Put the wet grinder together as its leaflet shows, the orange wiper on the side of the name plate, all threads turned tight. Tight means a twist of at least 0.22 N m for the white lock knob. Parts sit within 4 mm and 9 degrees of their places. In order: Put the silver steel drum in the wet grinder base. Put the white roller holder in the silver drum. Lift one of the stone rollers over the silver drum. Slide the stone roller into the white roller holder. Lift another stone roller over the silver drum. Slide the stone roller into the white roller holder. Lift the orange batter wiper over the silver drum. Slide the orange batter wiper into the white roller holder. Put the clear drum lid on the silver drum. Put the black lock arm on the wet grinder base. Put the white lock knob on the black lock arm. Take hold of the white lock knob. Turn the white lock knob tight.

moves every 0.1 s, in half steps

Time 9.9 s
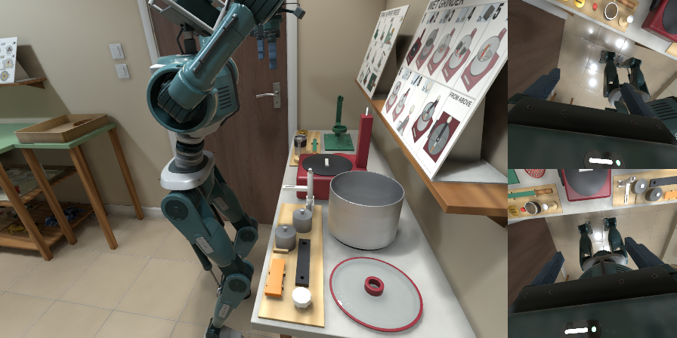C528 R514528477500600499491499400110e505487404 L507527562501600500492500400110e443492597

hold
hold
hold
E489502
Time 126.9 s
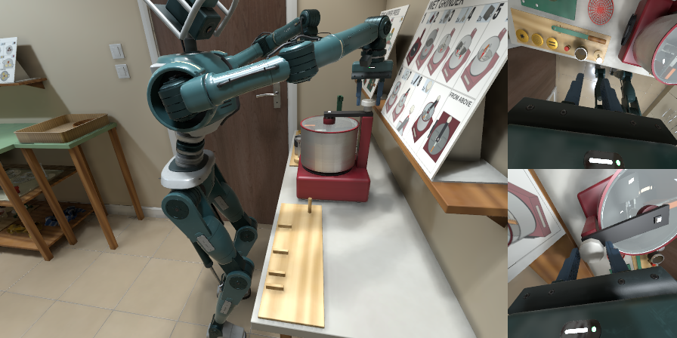C528 R588561464501600500404501527046e526521422 L552549534499600500480500402032e512518592

R500500500498378501500
R500500500498378501500
R500500500500380500500
R499500498500380500500
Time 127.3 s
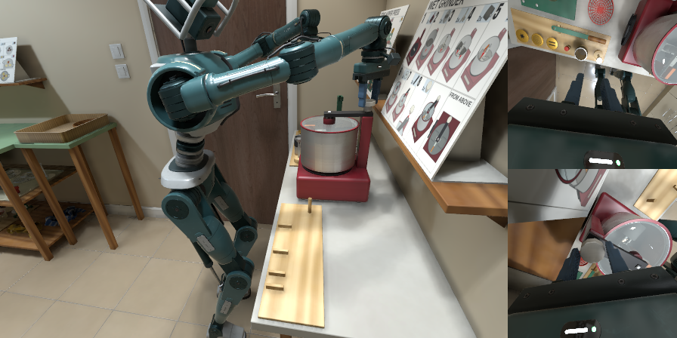C528 R588561464501600501419501441046e526521423 L552549534499600500480500402032e512518592

R499500498498378501500
R500500500498378501500
R501500502498378501500
R500500500500378500500
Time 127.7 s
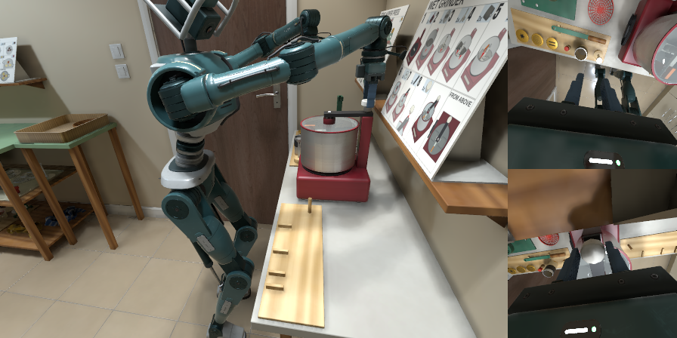C528 R588561464500600500496500400046e526522423 L552549534499600500480500402032e512518592

R500500500500388500500
R500500500500428500500
R500500500498474501490
R500500500
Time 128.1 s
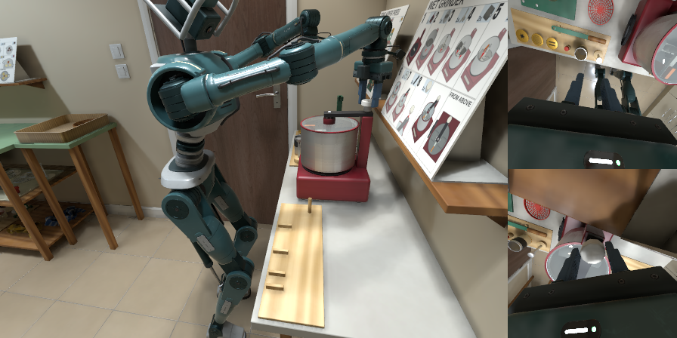C528 R588561463500600500538500407042e526522423 L552549534499600500480500402032e512518592

R500500500500500500500
hold
hold
hold
R499500503500550500500
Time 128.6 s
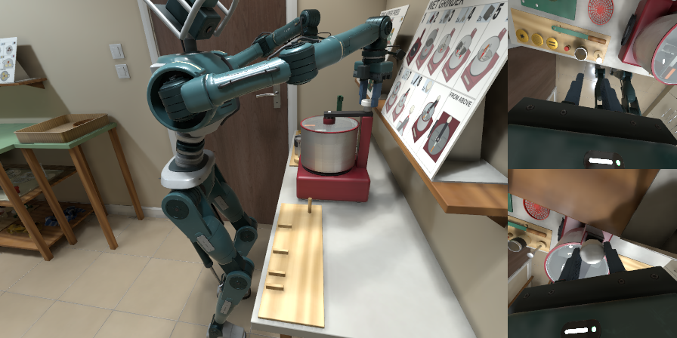C528 R588561463500600500538500408040e526522423 L552549534499600500480500402032e512518592

R499500503502600499500
R499500503502620499500
R499500503502622499500
R499500503502622499500
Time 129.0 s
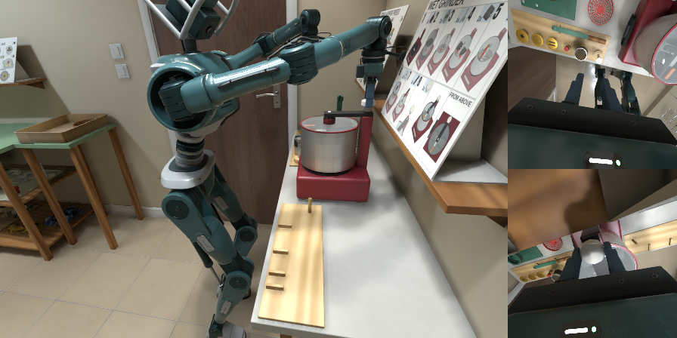C528 R588561463500600500460500409040e526522423 L552549534499600500480500402032e512518592

R501500502502622499500
R501500502502620499500
R501500502502620499500
R501500502504622498500
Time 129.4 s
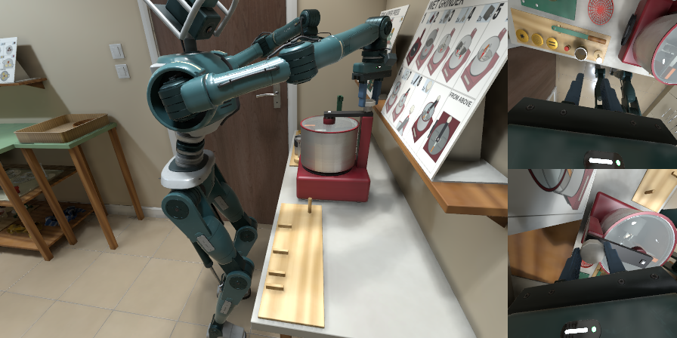C528 R588561463500600500407500463040e526521424 L552549534499600500480500402032e512518592

R501500502503622496500
R501500502501622497500e497490495
R501500502499622498500
R501500502499622498500
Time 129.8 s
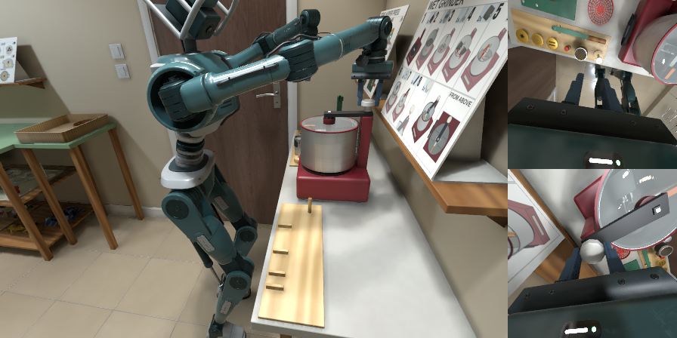C528 R588561463500600500420500560040e526520423 L552549534499600500480500402032e512518592

R500500500499612498500
R500500500499572498500
R500500500499528498510
R500498500499504498506
